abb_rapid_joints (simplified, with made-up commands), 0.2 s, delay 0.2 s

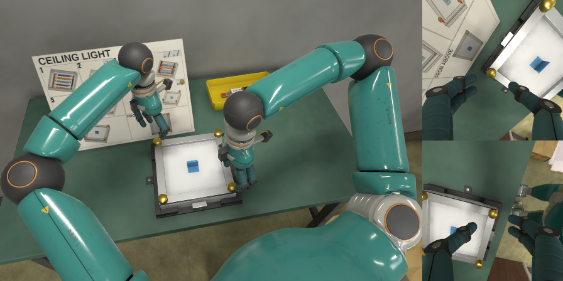R joints 148 56 -80 124 -59 86 94, 344 -41 135, 0 -2 -100, -100 -7 0, 54, tips 0 -36 145, 12 35 146, -12 35 147. L joints 133 54 -77 83 -74 98 -99, 567 98 133, 1 -1 -100, -93 -36 0, 54, tips 0 36 145, 12 -35 147, -12 -35 146. Torso joints 311. Base. Camera 65 158 738, 53 -25 -81, -41 -91 1
T_ROB_R: MoveAbsJ [148.4,56.1,-80.5,123.6,-59.0,85.8,94.1], v10, fine, tool0;
T_ROB_R: g_MoveTo 53.7;
T_ROB_R: Set_thumb [0.0,-36.1,145.3];
T_ROB_R: Set_index [11.5,34.7,146.3];
T_ROB_R: Set_middle [-11.5,34.8,146.8];
T_ROB_L: MoveAbsJ [133.3,54.0,-76.7,82.5,-74.4,98.5,-99.5], v10, fine, tool0;
T_ROB_L: g_MoveTo 54.0;
T_ROB_L: Set_thumb [0.0,36.2,145.1];
T_ROB_L: Set_index [11.5,-34.9,146.5];
T_ROB_L: Set_middle [-11.5,-34.9,146.3];
Set_torso [311.0];
Set_base [0.0,0.0,0.0];

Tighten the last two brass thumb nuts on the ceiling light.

T_ROB_R: MoveAbsJ [152.8,56.6,-78.5,118.6,-53.5,90.4,91.2], v100, fine, tool0;
T_ROB_R: g_MoveTo 59.4;
T_ROB_R: Set_thumb [0.0,-38.2,145.2];
T_ROB_R: Set_index [11.5,37.1,146.2];
T_ROB_R: Set_middle [-11.5,37.3,146.7];
T_ROB_L: MoveAbsJ [137.4,52.9,-75.2,77.7,-72.6,103.5,-101.1], v100, fine, tool0;
T_ROB_L: g_MoveTo 59.7;
T_ROB_L: Set_thumb [0.0,38.2,145.1];
T_ROB_L: Set_index [11.5,-37.5,146.4];
T_ROB_L: Set_middle [-11.5,-37.4,146.2];
